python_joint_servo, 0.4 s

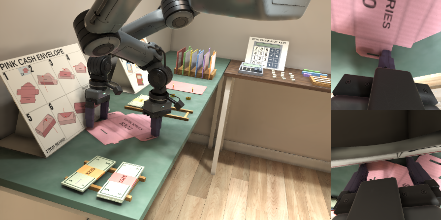R joints 55 -15 -69 12 -59 -28 81, 511 33 17, -4 8 -100, 37 -93 -9, 94. L joints 48 0 -97 74 -70 -38 153, 303 -63 14, 0 1 -100, -12 -99 -1, 0. Torso joints 626. Base. Camera -310 694 489, 56 -74 -37, -77 -63 9
right.servo_j([0.958, -0.270, -1.206, 0.215, -1.036, -0.485, 1.409])
right.gripper.move(0.094)
left.servo_j([0.837, -0.007, -1.691, 1.284, -1.229, -0.671, 2.671])
left.gripper.move(0.000)
torso.move(0.626)
base.move(0.000, 0.000, 0.000)

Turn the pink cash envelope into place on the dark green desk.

right.servo_j([0.957, -0.269, -1.208, 0.218, -1.036, -0.485, 1.411])
left.servo_j([0.843, 0.008, -1.687, 1.303, -1.237, -0.668, 2.668])
left.gripper.move(0.040)
